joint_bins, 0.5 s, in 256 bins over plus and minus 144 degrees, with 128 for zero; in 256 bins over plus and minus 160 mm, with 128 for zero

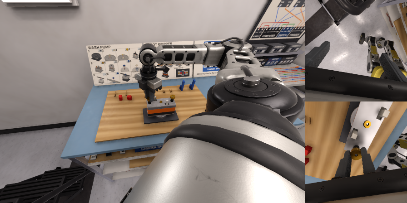R joints 73 82 -75 123 -93 90 139, 340 -343 160, 0 0 -100, -99 14 0, 22. L joints 15 119 12 115 128 -101 28, 288 365 388, 0 0 -100, 0 -100 0, 110. Torso joints 448. Base. Head -51 45. Camera 92 -63 504, 45 -55 -70, -77 -63 0

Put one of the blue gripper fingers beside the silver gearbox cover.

128 128 128 128 129 128 128 77 128 128 128 128 128 128 128 255 128 128 128 128 128 128
